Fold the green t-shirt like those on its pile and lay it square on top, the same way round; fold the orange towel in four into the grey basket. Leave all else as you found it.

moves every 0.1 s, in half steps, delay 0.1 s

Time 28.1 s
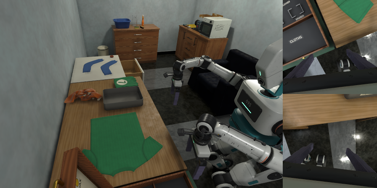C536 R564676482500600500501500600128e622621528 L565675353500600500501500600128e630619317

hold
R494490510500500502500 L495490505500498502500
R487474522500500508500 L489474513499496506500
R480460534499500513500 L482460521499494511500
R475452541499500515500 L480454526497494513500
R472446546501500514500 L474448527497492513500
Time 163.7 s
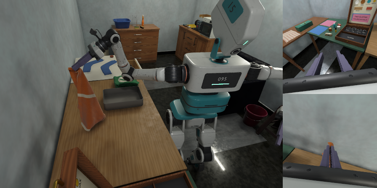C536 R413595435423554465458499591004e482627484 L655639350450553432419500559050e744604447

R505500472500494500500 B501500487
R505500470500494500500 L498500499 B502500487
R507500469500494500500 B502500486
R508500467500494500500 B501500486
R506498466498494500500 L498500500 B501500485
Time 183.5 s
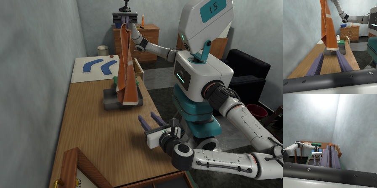C536 R483541440510507401401500490004e503596545 L509624380460521589591500541050e611608315

hold
hold
hold
hold
hold
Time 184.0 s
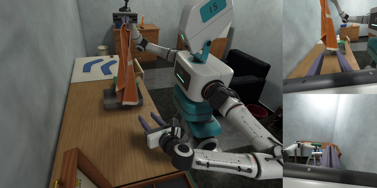C536 R483541440510507401401500490004e503596545 L509624380460521589591500541050e611608315

hold
hold
hold
hold
hold
R504500501500494500500 L495500505498502499500
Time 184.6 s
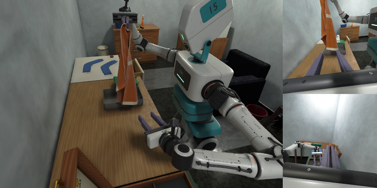C536 R483541440510507401401500490004e503596545 L509624380460521589591500541050e611608315

R509500504500490500500 L490502511495506497503
R511500503500490500500 L485506516493508498500
R511500503500488500500 L486506518491508498504
R513500503500486500500 L486506518489508497500
R513500503500486500500 L484508518489508497506
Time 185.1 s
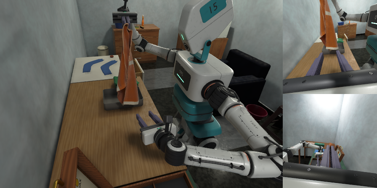C536 R486541441518507402402500482004e502597542 L506625383465526590593500536050e604606314

R513500503500486500500 L484508518489508497500e461478499
R513500503500486500500 L484508520489508497500e459472502
R516500504500484500500 L485508522489510497500e457476500
R516500504500484500500 L484508520489510497504
R513500503500484500500 L486510520488510495500
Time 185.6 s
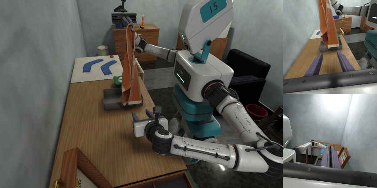C536 R489541442531507405405500469004e500597538 L502627388474537589596501528056e593600314

R513500503500484500500 L487510524486510495500
R513500503500484500500 L487508524491512498500e454490507
R516498504500486500500 L489510523496516499500e452500508
R515498502500488500500 L489512521498516500500e450508508
R513498503500488500500 L489510523498516500500e451508510
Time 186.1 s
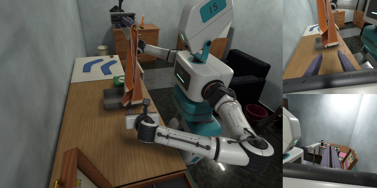C536 R493541443544507411410500456004e498596533 L498629395486546588599500516060e580597315

R511502503500488500500e492506477 L489510523498516500500e452504514
R511500503500488500500e493506471 L489512521498516500500e450502514
R511500501500488500500 L491512521498516500500e452504516
R511500501500488500500 L493510520498516500500e458512514
R511500503500488500500 L493510520498516500500
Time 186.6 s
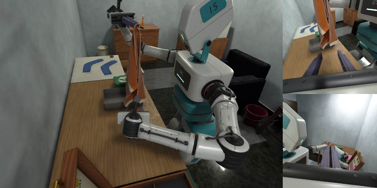C536 R496541443554507416416500446004e496597527 L495632401500547588600500500060e567598319

R511500503500488500500 L493512520498516500500
R509500502500490500500 L492510518498514500500
R509498502500490500500 L494508516498512500500e469514516
R509500502500490500500 L496508516498512500500e471520515
R508500500500492500500 L496510516500512500500
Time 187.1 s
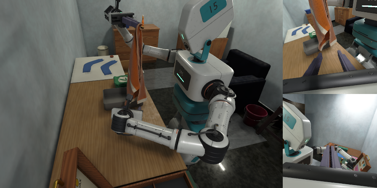C536 R499541444562507422422500438004e496595523 L493635406513549586599500485060e556601324

R506500501500492500500 L495508514500512500500
R505500503500492500500 L497508511498510499500
Le489510507
L500502502
hold
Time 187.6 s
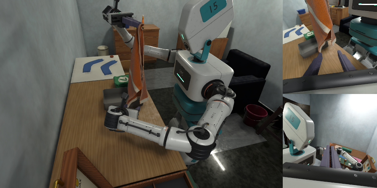C536 R500541445567507426426500433004e495594521 L492637409521550584597499476060e549604328

hold
hold
hold
hold
hold
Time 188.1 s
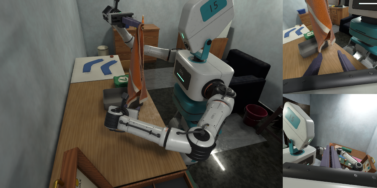C536 R500541445567507426426500433004e495594521 L493637409521550584597499476060e549604328

hold
hold
hold
hold
hold
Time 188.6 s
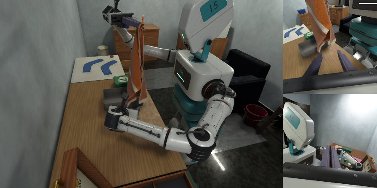C536 R500541445567507426426500433004e495594521 L492637409521550584597499476060e549604328

hold
hold
hold
hold
hold
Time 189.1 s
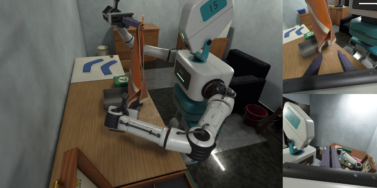C536 R500541445567507426426500433004e495594521 L492637409521550584597499476060e550604328

hold
L500500502
L505504513
Re500500498 L511506526500502500496e500520500
L515508535
L516508541500500502494
L517508545500500502500
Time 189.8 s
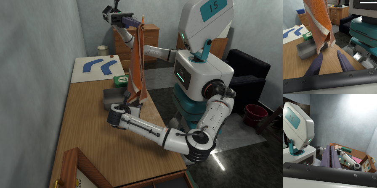C536 R500541445567507426426500433004e495594521 L495639415522550584597500475053e549607328

L517510545
L517510543500502500500
L516508541500502500496
L513506538e491496506
L512506532
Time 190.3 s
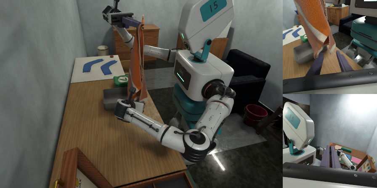C536 R500541445567507426426500433004e495594521 L500641427522550584597500474050e548608329

L508504517
L503502505
hold
hold
hold
hold
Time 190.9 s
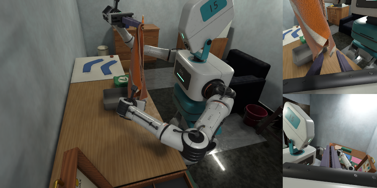C536 R500541445567507426426500433004e495594521 L501642431522550584597500474050e547608330

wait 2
L500502500500500500496
L502508510
L505514521500500500492
L507518529
L507520529502500500494
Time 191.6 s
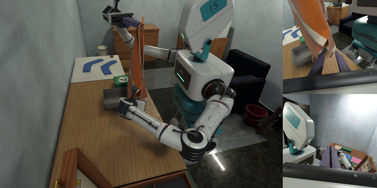C536 R500541445567507426426500433004e495594521 L502643433522550584597500474042e546609331

L508518525
L507514519500500500500
hold
hold
L500500500
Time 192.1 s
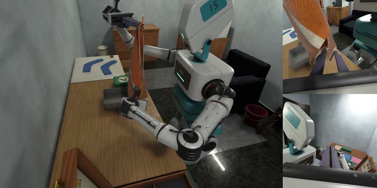C536 R500541445567507426426500433004e495594521 L503647439522550584597500474036e544611332

L500500500500500500492
hold
hold
hold
L500500500500500500494
hold
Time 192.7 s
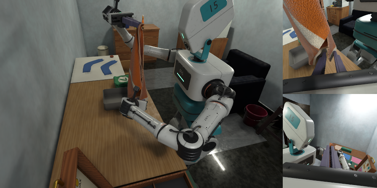C536 R500541445567507426426500433004e495594521 L503647439522550584597500474021e544611332

hold
hold
L500500500500500500492
hold
L500500500500500500495
hold
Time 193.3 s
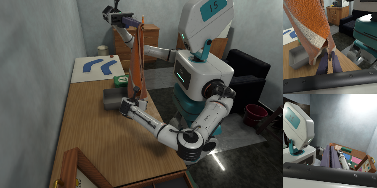C536 R500541445567507426426500433004e495594521 L503648439522550584597500474007e544611332

L500498500500500500497
hold
L500500500500500500497
hold
hold
hold
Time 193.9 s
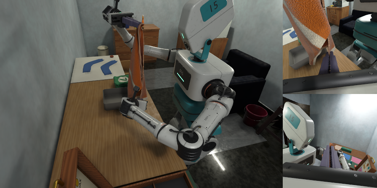C536 R500541445567507426426500433004e495594521 L503647439522550584597500474003e544611332

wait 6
R500500502500502502500 L499490488498498500500
R499500502502504501500 L500480475494494499500
R499500504503504503500 L503476468492492500500e522468480
R499502504503504503500 L504476466494492501500
R498504507505506503500 L503472462494490501500
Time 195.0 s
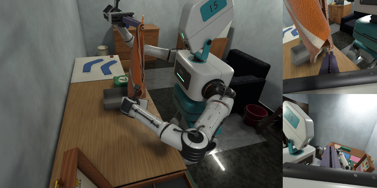C536 R500541445565509424424500435004e495594522 L503644434519553583598499478003e548607330

R496504507505506503500 L503472460492490500500
R498506509505506503500 L503472460492490500500
R496506509505508503500 L504472458492490500500
R494508510503508503500 L505472455490490500500
R497510511505506505500 L507470455490490500500e537474483
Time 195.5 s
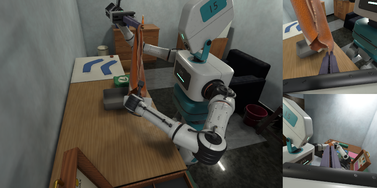C536 R499543447559514421420501440004e496593526 L504636423511559580599499488003e557602324

R495512514505508505500 L507470453490488500500
R495512514505508505500 L509470452490488500500
R495514514507508504500 L511470452488488501500
R494518516512510505500 L512472450484490500500
R492528518516512508500 L514470447481490498500
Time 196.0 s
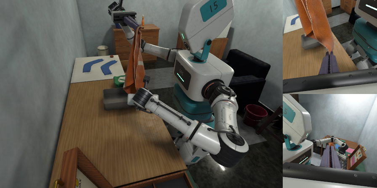C536 R498546451553521418416500446004e498593531 L506628410501567575600500499003e567596319

R491538523519512510500 L513468443477490497500
R492550525521512511500e513498536 L514468441475490498500e518470500
R490558525521512511500e514502540 L515470443475490498500e517468502
R490564527521512511500 L515472445477490497500
R490568525521512511500 L514476447476490496500
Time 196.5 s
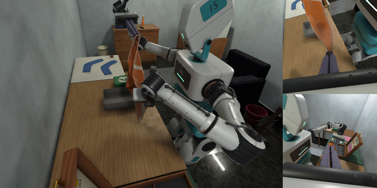C536 R495558457541540418410501456004e501593540 L510619395495581559600499509003e574590318

R491568521523512511500 L509480454474490496500
R494566518523512509500 L509488463475490498500
R496562516523508509500 L509494469477492497500
R497558511523506509500 L508498473481496497500
R496556509522506507500e507498513 L504500476483498496500
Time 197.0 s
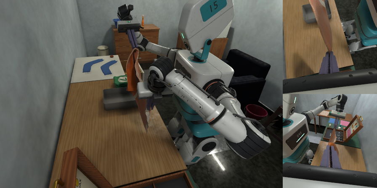C536 R494576462528559425406500466004e504596547 L513615383493592538598500518003e575585319

R496556509522504507500e507498511 L505502478482496494500
R498554509522504507500 L505502480481496497500
R498554509520506507500 L504500483483496496500
R499554506520504507500 L504500484483496496500
R498552507520504505500 L503502487483498496500
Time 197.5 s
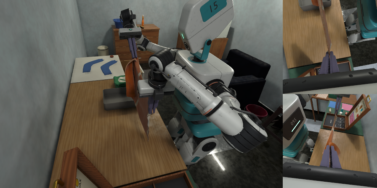C536 R493592465520575437404500470004e505597550 L515615377496598522598500521003e572581321

R497550505520504505500 L503502487485498498500
R499548504518504506500 L503502489487496497500
R501544504518504506500 L502502491487498497500e494484508
R499542504518504506500 L501504494487498497500
R499540504516502504500e503492503 L501504496487498497500
